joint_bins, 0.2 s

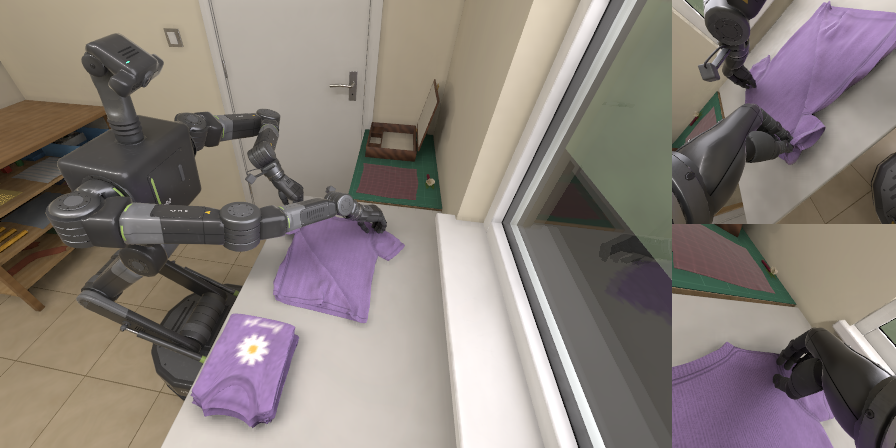R joints 87 -14 -100 35 -108 31 -155, 661 187 23, 16 12 -98, 78 59 20, 14, tips 15 32 124, 21 61 125, 4 61 125, -12 61 122, -28 64 109. L joints 69 62 -73 142 45 -81 66, 373 180 61, -5 1 -100, -98 21 5, 0, tips 15 -45 125, 23 -54 127, 2 -49 125, -12 -47 122, -27 -49 109. Torso joints 220. Base. Camera 666 -626 749, -12 74 -66, 99 16 1

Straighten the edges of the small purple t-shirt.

132 138 141 148 108 144 143 90 128 122 128 128 133 128 128 134 128 128 133 128 127 133 128 128 128 128 128 128 128 128 0 128 128 128 128 128 128 128 128 128 128 128 128 128 128 128 128 128 128 128
